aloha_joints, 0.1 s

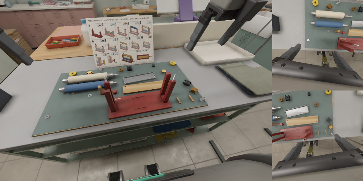R joints 142 63 -114 113 -67 95 -141, 384 -278 1177, 17 2 -98, 14 -99 0, 110. L joints 121 66 -88 113 -72 104 -138, 382 281 1177, 17 -3 -98, -14 -99 0, 110. Torso joints 441. Base. Head -9 49. Camera 117 -12 1310, 64 -11 -76, -16 -99 0
[2.114, 1.145, -1.544, 1.976, -1.264, 1.819, -2.402, 1.00, 2.473, 1.101, -1.983, 1.967, -1.171, 1.664, -2.460, 1.00, 0.441, 0.000, 0.000, 0.000, -0.162, 0.862]

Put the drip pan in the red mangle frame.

[2.113, 1.141, -1.544, 1.974, -1.265, 1.820, -2.400, 1.00, 2.474, 1.106, -1.983, 1.970, -1.171, 1.666, -2.460, 1.00, 0.441, 0.000, 0.000, 0.031, -0.162, 0.862]
